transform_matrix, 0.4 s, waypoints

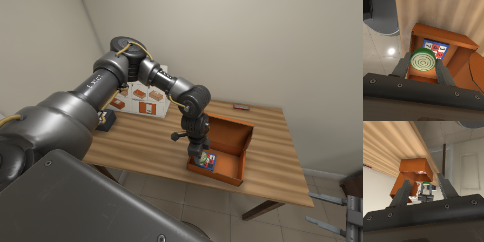R 385 -274 175, 18 71 -68, -96 -1 -27, 60. L 428 104 108, 2 -17 -98, 99 14 -1, 54. Base. Head 27 49. Camera 120 35 689, 58 29 -76, 45 -89 0
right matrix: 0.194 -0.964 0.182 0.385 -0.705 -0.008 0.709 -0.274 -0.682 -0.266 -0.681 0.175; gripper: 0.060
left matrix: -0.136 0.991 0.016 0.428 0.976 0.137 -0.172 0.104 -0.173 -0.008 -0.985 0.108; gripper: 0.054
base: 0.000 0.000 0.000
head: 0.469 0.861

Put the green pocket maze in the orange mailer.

right matrix: 0.195 -0.964 0.183 0.385 -0.705 -0.008 0.709 -0.274 -0.682 -0.267 -0.681 0.176
left matrix: -0.134 0.991 0.017 0.470 0.975 0.135 -0.175 0.001 -0.175 -0.007 -0.985 0.097; gripper: 0.044
